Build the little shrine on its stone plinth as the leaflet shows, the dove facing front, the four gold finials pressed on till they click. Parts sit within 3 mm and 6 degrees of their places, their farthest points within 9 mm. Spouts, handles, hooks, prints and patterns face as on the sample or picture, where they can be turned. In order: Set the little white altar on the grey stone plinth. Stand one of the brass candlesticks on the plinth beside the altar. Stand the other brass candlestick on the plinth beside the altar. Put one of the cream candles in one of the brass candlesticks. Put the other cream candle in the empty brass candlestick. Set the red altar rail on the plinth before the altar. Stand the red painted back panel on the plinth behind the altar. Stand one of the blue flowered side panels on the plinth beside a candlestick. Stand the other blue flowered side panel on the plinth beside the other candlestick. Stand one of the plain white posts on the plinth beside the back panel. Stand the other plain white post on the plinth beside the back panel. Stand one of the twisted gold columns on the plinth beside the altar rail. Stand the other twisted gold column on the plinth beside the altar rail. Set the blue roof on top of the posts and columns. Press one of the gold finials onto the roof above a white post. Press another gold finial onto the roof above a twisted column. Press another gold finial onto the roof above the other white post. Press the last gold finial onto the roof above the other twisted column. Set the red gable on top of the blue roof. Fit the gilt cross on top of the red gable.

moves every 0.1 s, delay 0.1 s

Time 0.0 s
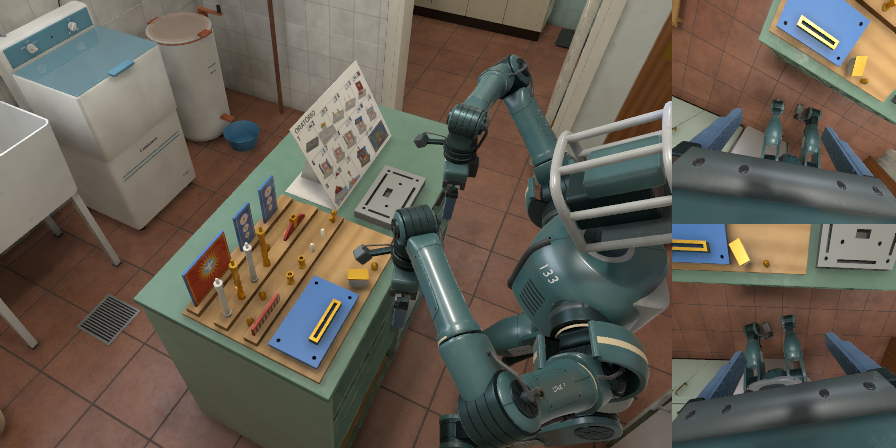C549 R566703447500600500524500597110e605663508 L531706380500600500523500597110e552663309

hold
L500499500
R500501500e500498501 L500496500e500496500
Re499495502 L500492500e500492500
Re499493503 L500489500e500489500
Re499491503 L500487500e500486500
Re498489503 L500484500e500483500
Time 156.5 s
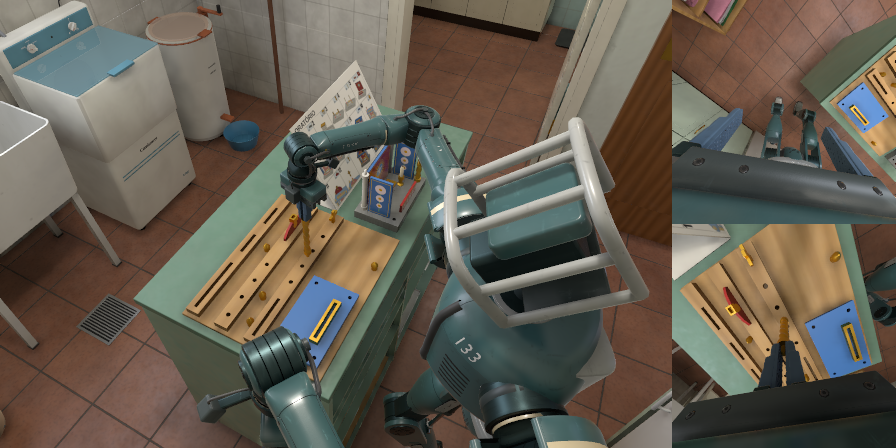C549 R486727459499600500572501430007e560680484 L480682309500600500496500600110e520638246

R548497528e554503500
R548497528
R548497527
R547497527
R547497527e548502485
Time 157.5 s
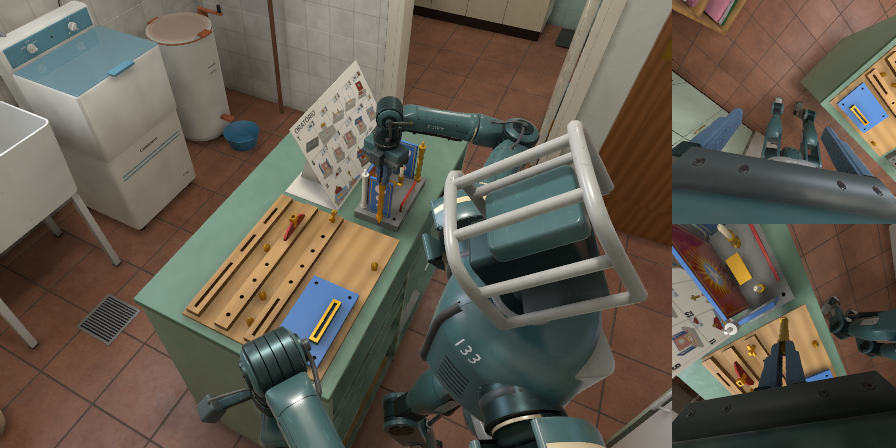C549 R537725486499600500572500430007e610682468 L480682309500600500496500600110e520638246

R519506514e511501491
R512507510
R506507507
R503506504
R502504503
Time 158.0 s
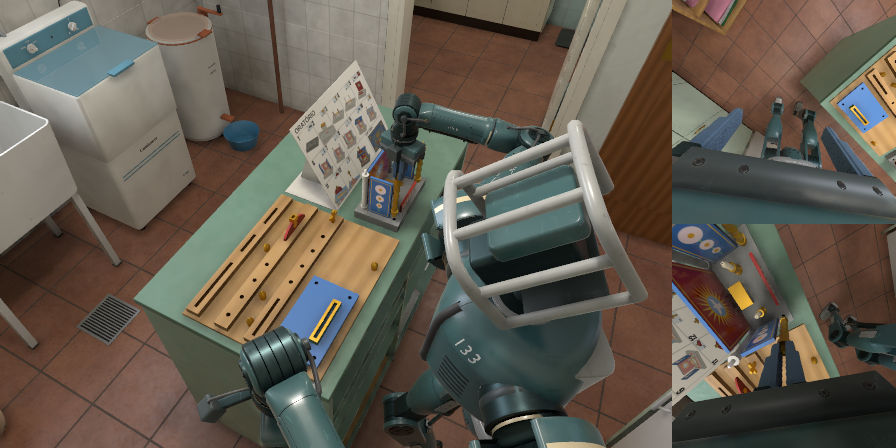C549 R544728492500600500572500430007e614683465 L480682309500600500496500600110e520638246

R501503502
R500502501
R499502500
hold
R500500500
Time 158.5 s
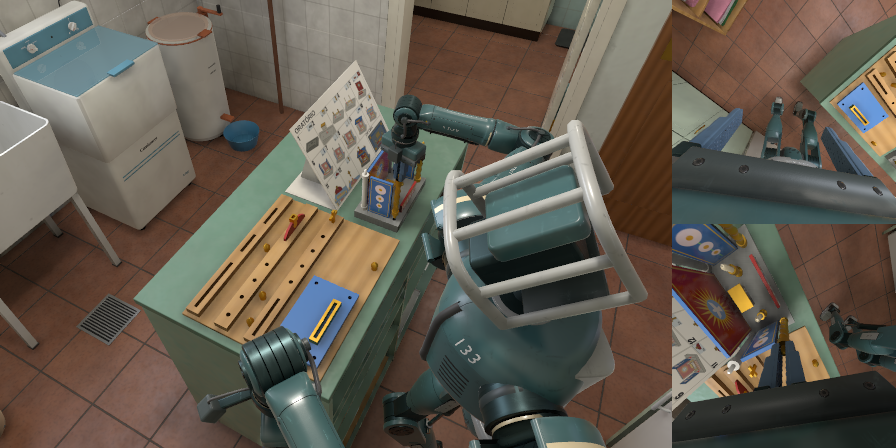C549 R545730493500600500572500430007e614683465 L480682309500600500496500600110e520638246

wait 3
R500501500
R500503499
R500505499
R500506500
R499506500
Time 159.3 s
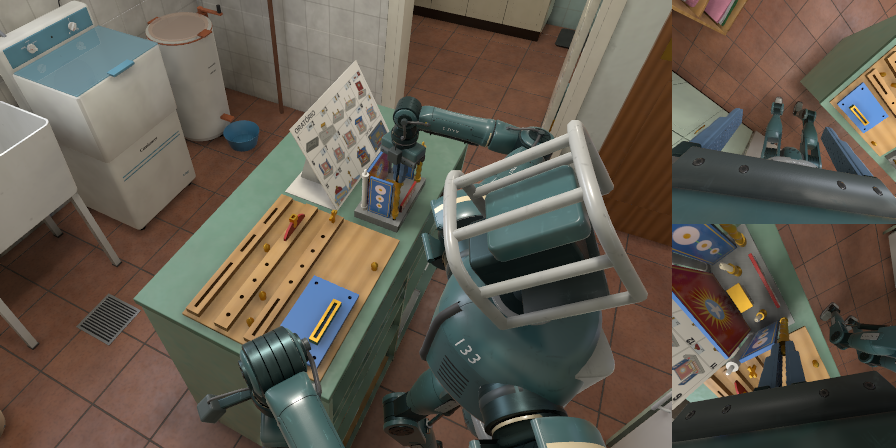C549 R545731493500600500572500430007e614683465 L480682309500600500496500600110e520638246

R499505500
R500507500
R500509500
R500511500
R500510500
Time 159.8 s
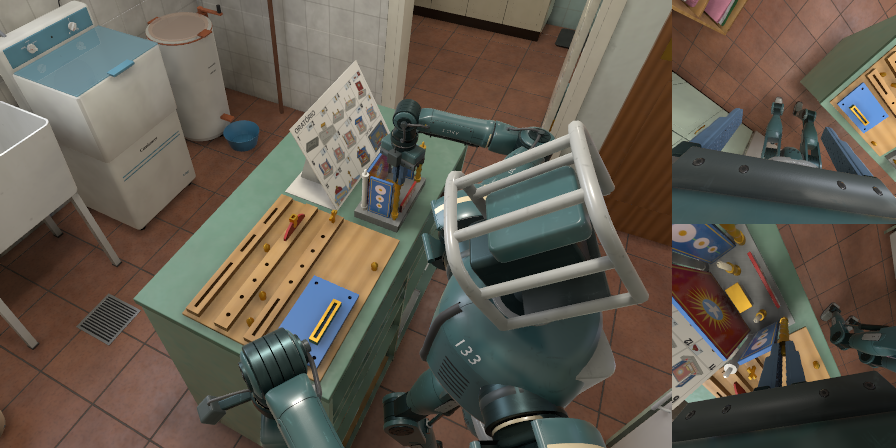C549 R545733493500600500572500430007e614683465 L480682309500600500496500600110e520638246

R501508500e501505499
R501507500
R500506500
R500505500
hold
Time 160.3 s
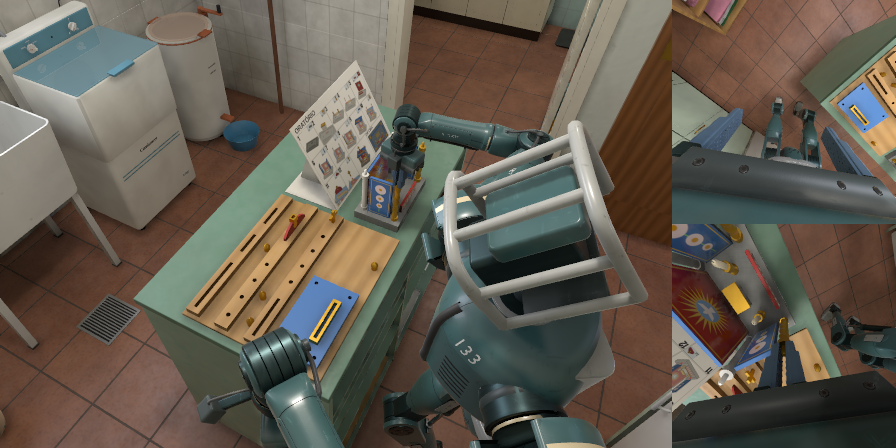C549 R545735493500600500572500430007e614685465 L480682309500600500496500600110e520638247

hold
R500502500
R500500500500500499513
R500499500
R500497500500500500500
R500492500
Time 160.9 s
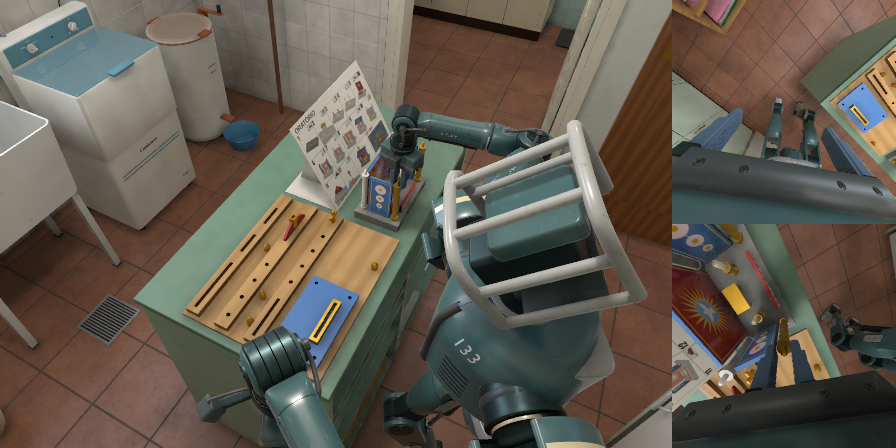C549 R545735493500600500572500430020e614684465 L480682309500600500496500600110e520638247

R499487499
R494485491
R488487480500499500507
R481498467500497500500e490502507
R476511459500496500511e486503510
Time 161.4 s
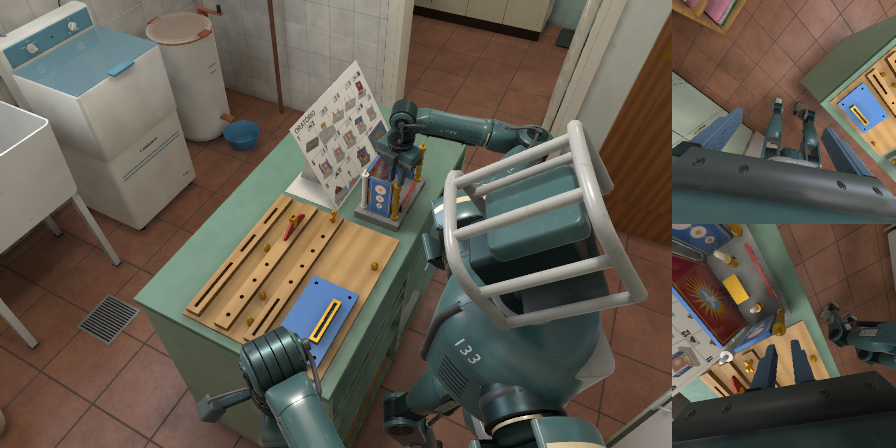C549 R540730485500600500573500431027e612683467 L480682309500600500496500600110e520638247

R473518456500496500500e482503513
R474520455499496500504e477500515
R474520455499496501500e473499516
R474520455500497501504e467500518 Le499501500
R474519454500497500500e458501519
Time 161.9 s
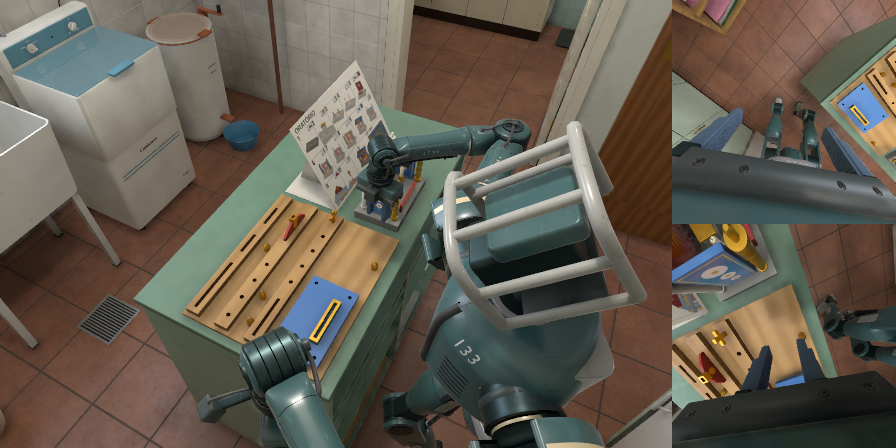C549 R525740462500600501577500437040e598683475 L480682309500600500496500600110e520639247

R474517454499496500500
R474516454499496500500
R475516454499496500503
R475514454500496501500
R475513453500496501500
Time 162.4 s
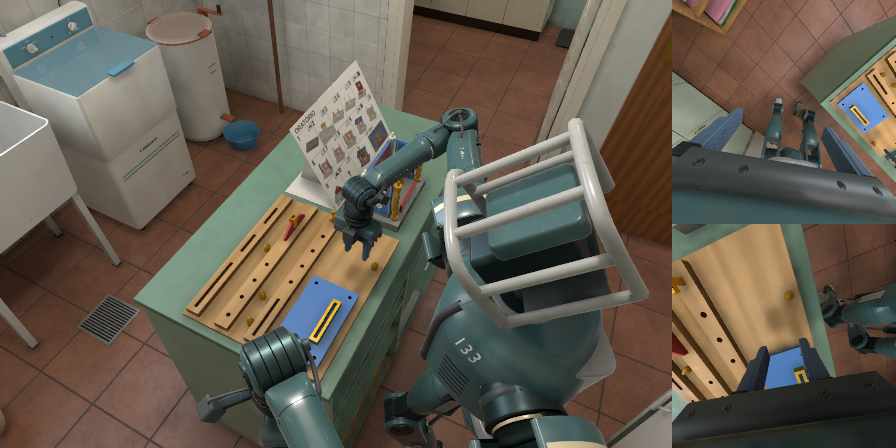C549 R510749438500600501582500442043e568682484 L480682309500600500496500600110e520638246

R475512452499496500500
R475511453499496500500
R476512455500496500500
R478513457500496500500
R482514465
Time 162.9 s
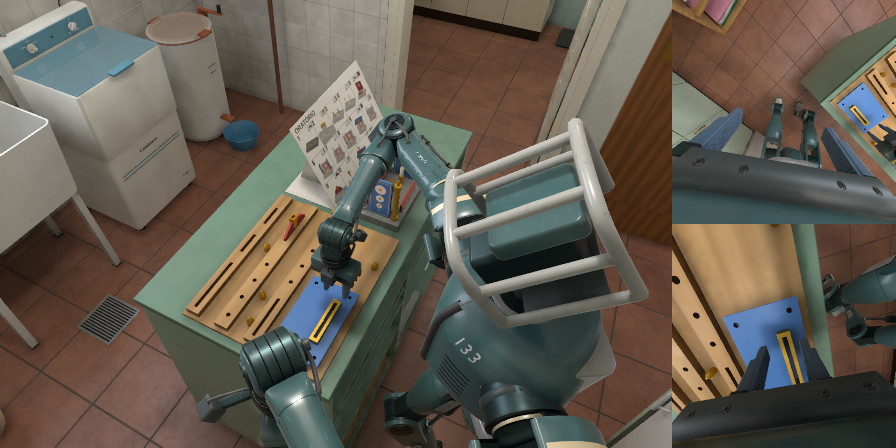C549 R497755414501600501586500449043e531683477 L480682309500600500496500600110e520638246

R486513474500498501500
R491512484
R495510491
R498508496499499500500
R499506498
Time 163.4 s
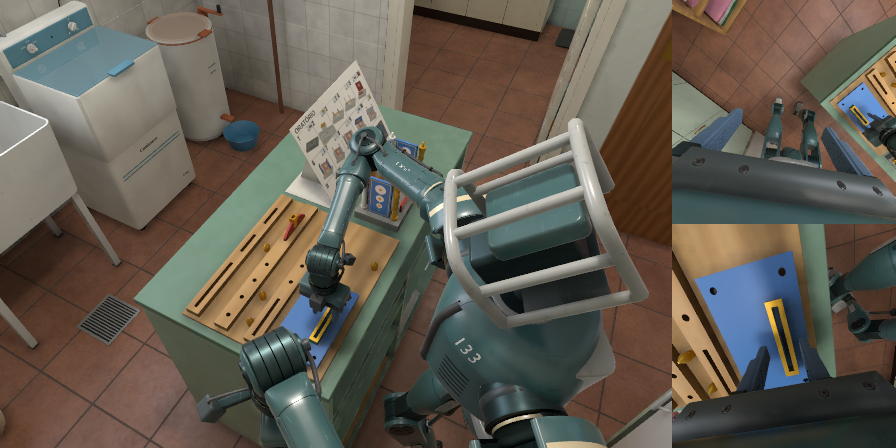C549 R492761405500600501587501450043e521686471 L480682309500600500496500600110e520638246

hold
R500502500
hold
hold
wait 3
R500503501e498498498
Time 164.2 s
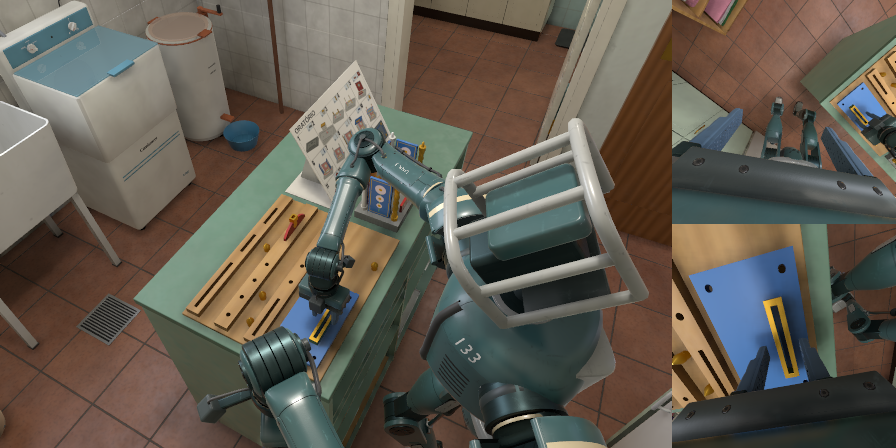C549 R492762405500600501587500451043e521687471 L480682309500600500496500600110e520638246

R500507501
R500511500
R501513500
R501512500
R500508500
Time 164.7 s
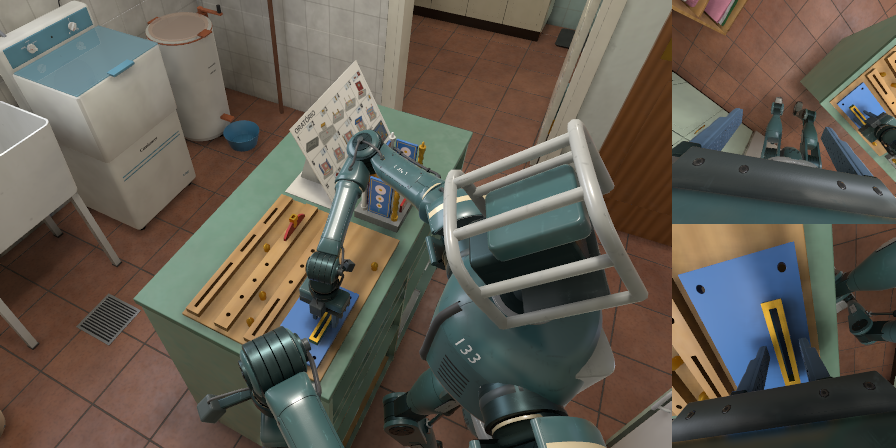C549 R492768405500600501587500451043e520688470 L480682309500600500496500600110e520638246

R500504500
hold
hold
R500500500500500501469
hold
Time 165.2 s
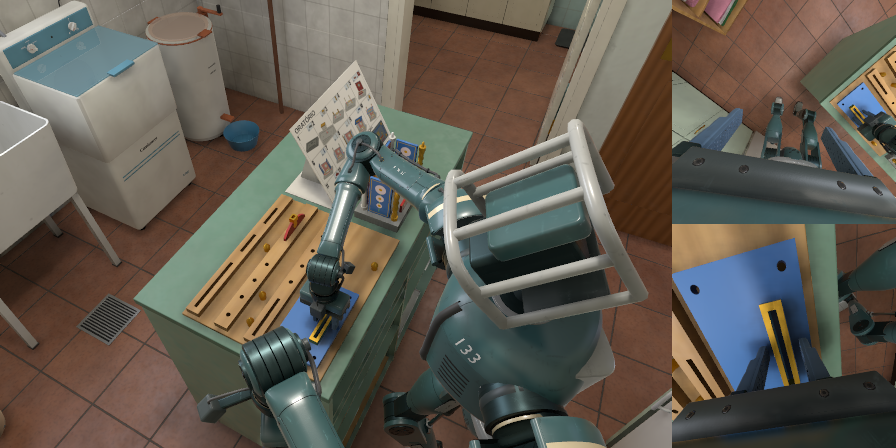C549 R492769405499600501587501451037e520689470 L480682309500600500496500600110e520638246

R500500500500500500500
hold
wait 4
R500499500
R500494501
R501488504
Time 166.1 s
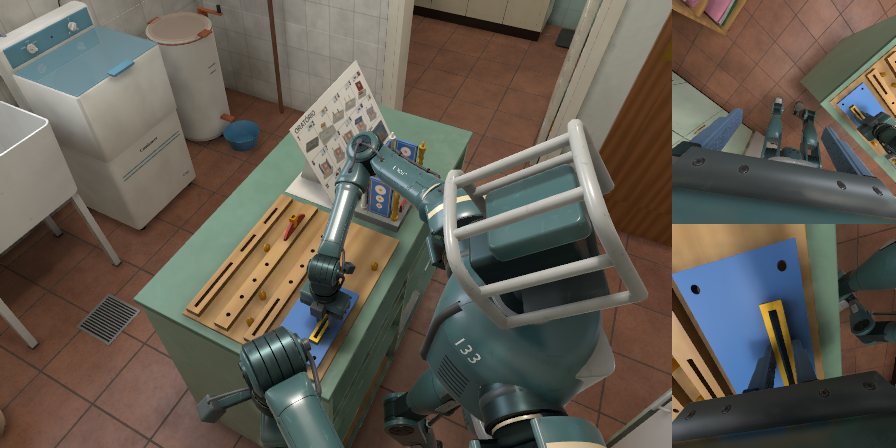C549 R492769406500600501587501451024e520688470 L480682309500600500496500600110e520638246

R506480513
R511473524
R516470533
R518469538
R520470541
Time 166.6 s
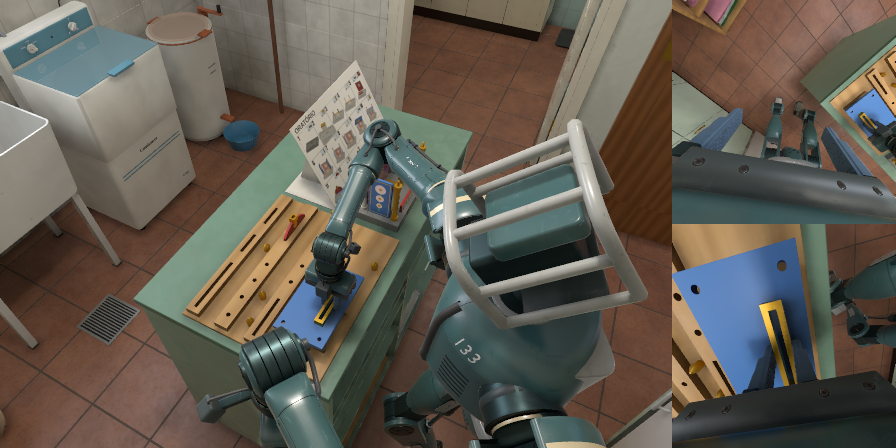C549 R498756417499600500587501451024e539683480 L480682309500600500496500600110e520638246

R520471542
R520472542
R519472542e562504503
R519472542
R520472543
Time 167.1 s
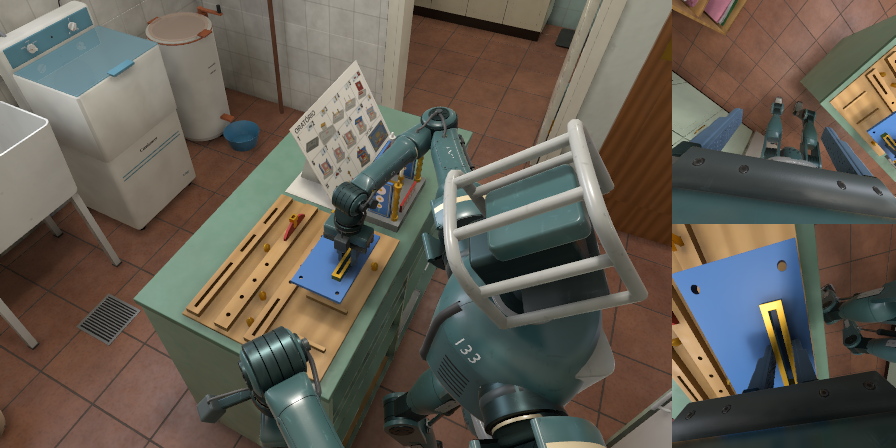C549 R509741438499600500587501451024e572683483 L480682309500600500496500600110e520639246

R520472544
R520473544e542509489
R520476545
R521479545e536497488
R523483547e534485486 Le501499500
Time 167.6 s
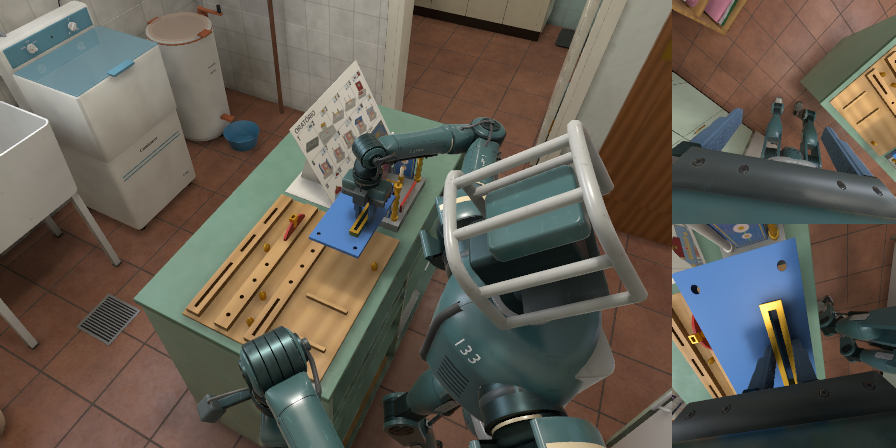C549 R521727461499600499587500451024e595686477 L480682309500600500496500600110e520639247

R524486548e531481486
R524489548e526481485
R525493548e520491488
R525495549
R525497549
